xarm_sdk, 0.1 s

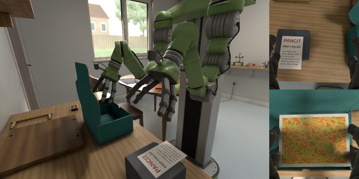R 619 -46 149, 51 2 -86, 5 -100 0, 115, tips 18 -66 148, 18 65 147, -18 64 147, -18 -65 147. L 572 255 197, 64 3 -77, 4 -100 0, 126, tips 18 74 147, 18 -74 147, -18 -74 147, -18 74 147. Base. Camera 785 536 352, -50 -82 -28, -85 53 -4
right.set_servo_cartesian([619.1, -46.2, 149.3, -180.0, -30.7, 2.6])
right.set_gripper_position(775)
right.move_thumb(18.3, -65.8, 148.0)
right.move_index(18.4, 65.2, 147.5)
right.move_middle(-18.4, 64.1, 147.3)
right.move_ring(-18.4, -65.0, 147.2)
left.set_servo_cartesian([572.3, 254.7, 197.5, -180.0, -39.7, 2.4])
left.set_gripper_position(850)
left.move_thumb(18.4, 74.0, 146.6)
left.move_index(18.4, -74.0, 146.6)
left.move_middle(-18.4, -74.0, 146.6)
left.move_ring(-18.4, 74.1, 146.5)
base.move(0.0, 0.0, 0.0)

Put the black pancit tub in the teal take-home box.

right.set_servo_cartesian([628.2, -47.0, 117.6, -180.0, -30.7, 2.6])
right.set_gripper_position(674)
right.move_thumb(18.4, -55.6, 149.9)
right.move_index(18.4, 47.3, 150.4)
right.move_middle(-18.4, 49.7, 150.2)
right.move_ring(-18.4, -47.6, 150.6)
left.set_servo_cartesian([572.2, 254.9, 197.5, -179.9, -39.7, 2.3])
left.move_index(18.4, -74.1, 146.5)
left.move_middle(-18.4, -74.1, 146.5)
base.move(0.1, -0.2, 0.0)
